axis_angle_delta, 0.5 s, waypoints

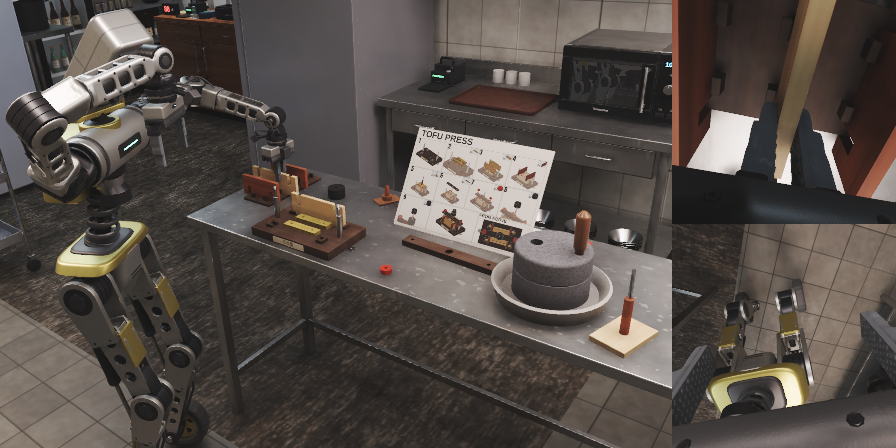R 302 -157 1261, 0 0 -100, 0 -100 0, 110. L 340 519 916, 0 0 -100, 47 88 0, 11. Base. Camera 961 -1462 1760, -19 87 -45, 98 19 -6

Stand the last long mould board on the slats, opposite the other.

left position: 0.7 -1.2 14.0; rotation: 0.07 -0.98 0.18 0.1; gripper: 0.0
